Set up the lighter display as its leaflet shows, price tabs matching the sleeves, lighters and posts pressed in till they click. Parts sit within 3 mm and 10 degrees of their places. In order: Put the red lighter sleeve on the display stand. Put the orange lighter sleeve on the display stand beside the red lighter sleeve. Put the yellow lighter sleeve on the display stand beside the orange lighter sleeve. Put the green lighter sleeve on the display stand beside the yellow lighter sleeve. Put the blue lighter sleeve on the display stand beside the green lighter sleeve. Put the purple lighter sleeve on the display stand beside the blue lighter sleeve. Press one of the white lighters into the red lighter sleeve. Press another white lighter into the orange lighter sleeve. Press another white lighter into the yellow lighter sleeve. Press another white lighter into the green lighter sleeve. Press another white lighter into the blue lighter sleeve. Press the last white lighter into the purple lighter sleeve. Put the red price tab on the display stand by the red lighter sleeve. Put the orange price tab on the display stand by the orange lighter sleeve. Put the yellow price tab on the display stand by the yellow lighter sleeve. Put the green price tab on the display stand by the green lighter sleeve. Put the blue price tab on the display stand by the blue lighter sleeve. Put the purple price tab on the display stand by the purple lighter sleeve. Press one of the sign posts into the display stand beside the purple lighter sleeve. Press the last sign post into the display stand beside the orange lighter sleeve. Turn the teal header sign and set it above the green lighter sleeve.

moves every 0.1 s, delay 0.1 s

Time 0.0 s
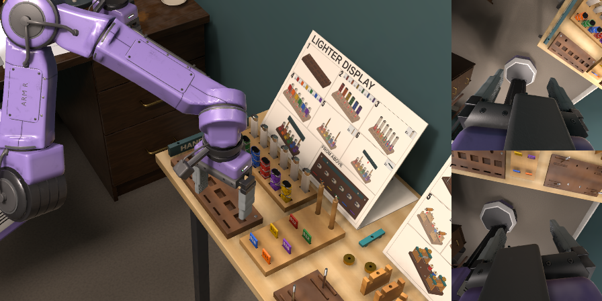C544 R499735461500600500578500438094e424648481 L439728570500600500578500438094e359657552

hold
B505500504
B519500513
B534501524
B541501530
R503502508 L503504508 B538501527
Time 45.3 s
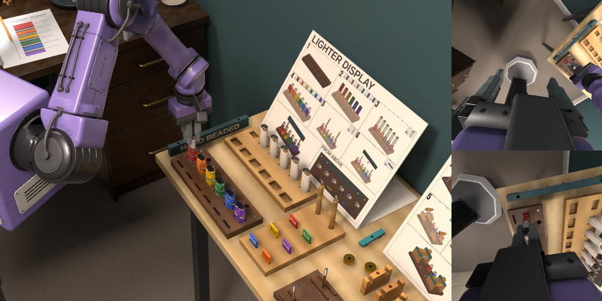C544 R479786557500600500586500551012e447664519 L431728592500600500586500449094e354652565

R500512500
R500506500
R500501500
R501499500
hold
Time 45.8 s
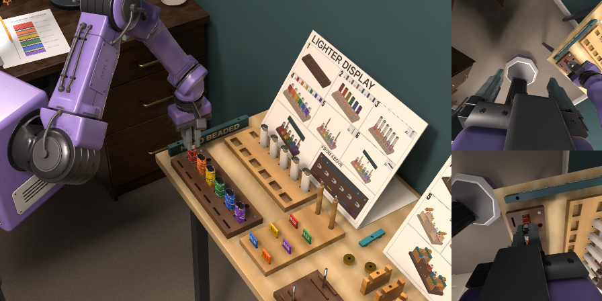C544 R479789557501600500586499551012e448666521 L431728592500600500586500449094e354652565

hold
hold
hold
hold
R500500500500500500513
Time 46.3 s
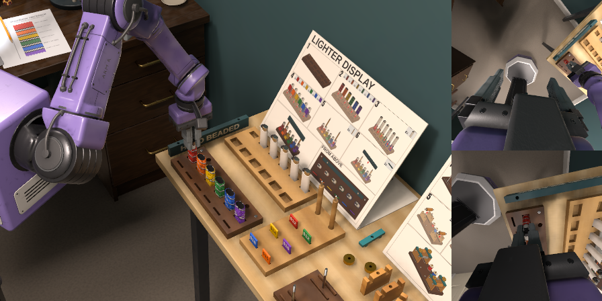C544 R479789557500600500586500551012e448666520 L431728592500600500586500449094e354652565

hold
hold
hold
R499494500
R499483500
R502466501
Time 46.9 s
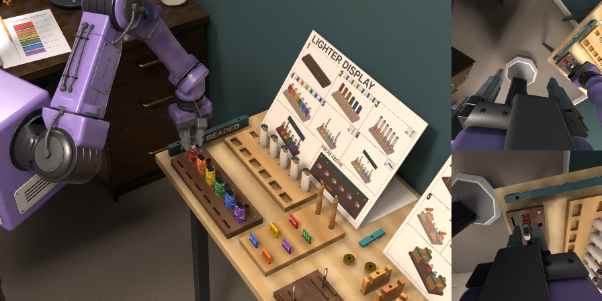C544 R479789557500600500586500551025e448665520 L431728592500600500586500449094e354652565

R506450502e485475480
R519447506
R538456511
R556472516
R568487520
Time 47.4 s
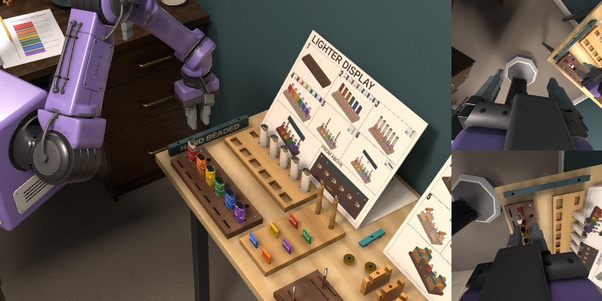C544 R483773559501600500586499551025e445658514 L431728592500600500586500449094e354652565

R573497521
R575500522
R572507520
R567518519
R554534515
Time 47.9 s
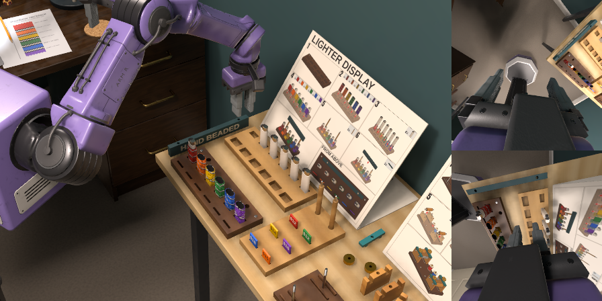C544 R513770568499600500586501551025e461669517 L431728592500600500586500449094e354652565

R535548510
R518551505
R506545502e507532510
R501531501
R499518501
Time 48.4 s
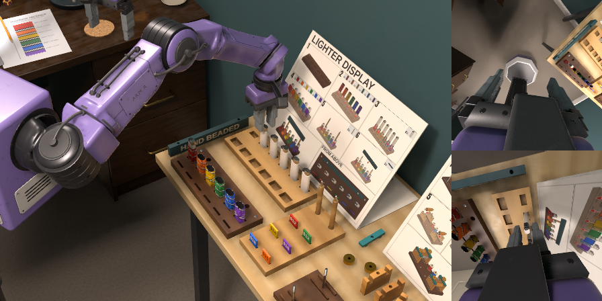C544 R525787571500600499586501551025e472688521 L431728592500600500586500449094e354652565

hold
hold
hold
hold
hold
R500500500500500500475
